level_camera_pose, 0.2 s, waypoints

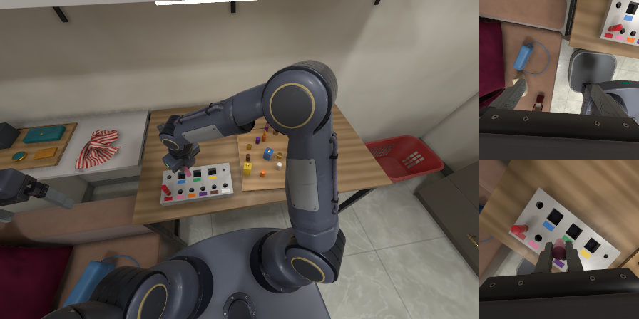R -200 550 345, -19 97 15, 63 0 78, 20. L -444 383 128, 0 100 0, 97 0 24, 110. Camera 704, 0 83 56, 100 0 0
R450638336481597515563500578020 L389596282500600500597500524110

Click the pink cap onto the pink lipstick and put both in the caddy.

R442644328480597514558500582000
